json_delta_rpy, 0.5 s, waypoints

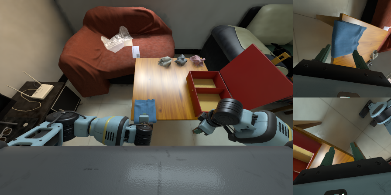R 344 -279 696, 0 1 -100, -71 71 1, 50. L 404 12 631, 57 -1 -82, 82 0 57, 70. Base. Head 0 58. Camera 207 0 1218, 53 0 -85, 0 -100 0

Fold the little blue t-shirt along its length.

{"right": {"position": {"x": 0.1, "y": 0.0, "z": -0.1}}, "left": {"position": {"x": -33.7, "y": -0.9, "z": -17.9}, "rotation": {"roll": -0.2, "pitch": -18.5, "yaw": 0.6}}, "base": {"forward": 0.1, "left": 0.1, "turn_left": 0.0}}
